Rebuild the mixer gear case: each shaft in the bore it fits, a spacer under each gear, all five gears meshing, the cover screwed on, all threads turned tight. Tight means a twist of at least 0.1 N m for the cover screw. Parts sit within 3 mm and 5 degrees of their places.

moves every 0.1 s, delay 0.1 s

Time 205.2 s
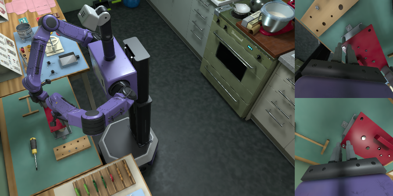C552 R346804468500600500596500472017e366705537 L386804435500600500404500526016e446718384

R500500500500432500500 L500499500500429500500
R500500500500432500500 L500499500500430500500
R500500500500432500500e482524514 L500499500500430500500e499474523
R500500500500432500500 L500500500500430500500
R500500500500432500500 L500500500500429500500
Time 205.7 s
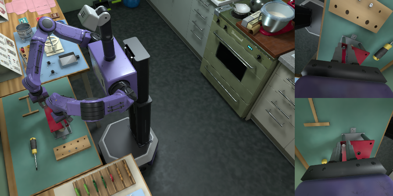C552 R346804468500600500570500572017e356717545 L386804435500600500435500424016e445705395

R500500500500432500500e487524511 L500500500500429500500e498474531
R500500500500432500500 L500499500500429500500
R500500501499432500500 L501499500500430500500
R500500501499432500500e490524509 L500500500500430500500e498478537
R500500501500432500500 L500500500500430500500
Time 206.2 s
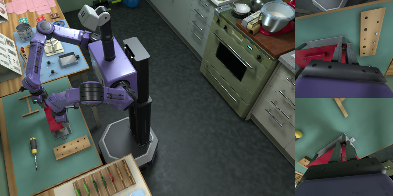C552 R346804468500600500488500599017e352724548 L386804435500600500521500402016e444696406

R500500500500432500500 L500500500500430500500
R500500499500432500500e493523505 L500499499500430500500
R500500500500432500500 L500500499500430500500
R500500500500432500500 L500500500500430500500e497491538
R500500500500432500500 L500500500500430500500
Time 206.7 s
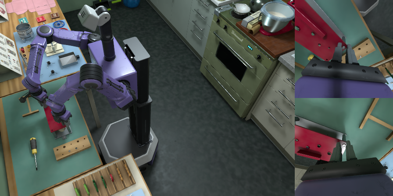C552 R346804468500600500411500545017e349734550 L386804435501600500594500467016e443689423

R500501500500433500500e495524504 L500499500500429501500
R500500500500434500500 L500499499500431500500
R500500500500450500500 L500500500500448500500
R500500500500471500500 L500500500500471500500
hold
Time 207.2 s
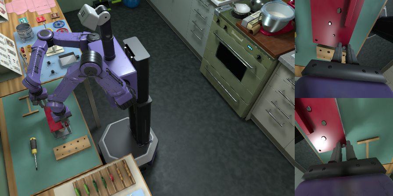C552 R346804468500600500410500456017e347743551 L386804435500600500581500558016e441686440

hold
L501500500500500500500
L500500500
R500500501500500500483 L500500501500500500483
hold
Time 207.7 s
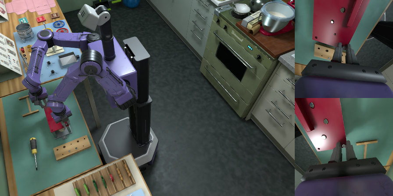C552 R346804468500600500411500454015e347743551 L386804435500600500580500560014e441686441

L500500500
R500500500
R500500500500508500500 L500500500500509500500e502502493
R500500500500529500500 L500500500500529500500
R500500500500549500500 L500500500500551500500
R500500500500562500500e503482499 L500500500500564500500e503503462
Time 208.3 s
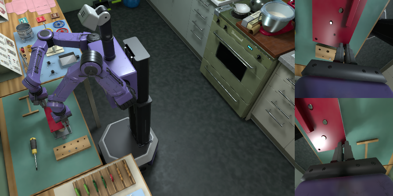C552 R346804468500600500407500463009e347742551 L386804435500600500586500552009e442686439

R500500500500567500500 L500500500500569500500
R500500500500568500500 L500500500501570500500
R500500500500568500500e505479497 L500500500501571499500
R501500500500568500500 L500500500501571499500
R501500500500568500500 L501500500500570500500e504516456
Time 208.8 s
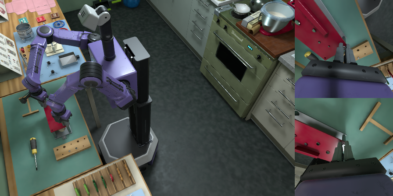C552 R346804468500600500415500553009e349734550 L386804435500600500591500458009e443688423

R501500500500568500500 L501500500500570500500
R501500500500568500500e508479494 L501500500501570500500
R501500500501568500500 L501500500501570499500
R501500500501568500500 L501500500501570499500
R501500500500568500500e511478491 L501500500500570500500e502527464
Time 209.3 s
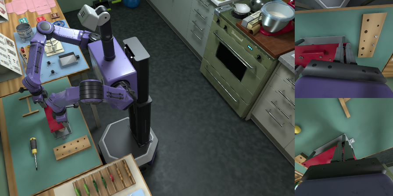C552 R346804468500600499497501600009e352725548 L386804435500600500512500401009e444696406

R501500500500568500500 L501500500500570500500
R501500500500568500500 L501500500500570500500
R501500500500568500500e515477487 L501500500500570500500e502528472
R501500500500568500500 L501500500501571500500
R501500500500568500500 L501500499501571500500
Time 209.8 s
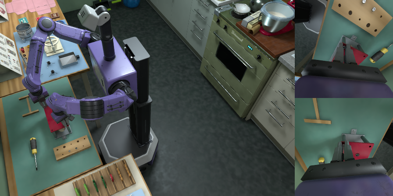C552 R346804468500600499582501557009e357715544 L386804435500600499421499438009e445707393

R501500500500568499500e519479483 L500500499500571500500e501528480
R501500500500568499500 L500500499500570500500
R501500500501568499500e520482482 L500500499500570500500
R501500500501568500500 L500500499500570500500
R501500500501568500500 L500500499500570500500e500525487
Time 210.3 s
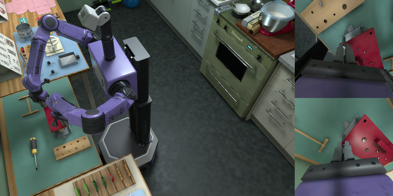C552 R346804468500600499593500463009e365705537 L386804435500600500406500535009e446718384

R501500500500568500500 L500500499500571500500
R501500500500568500500 L500500500500571500500
R501500500501568500500e525489478 L500500500500571501500e501522491
R501500500501568500500 L500500500500570501500
R501500500501560500500 L500500500500562500500
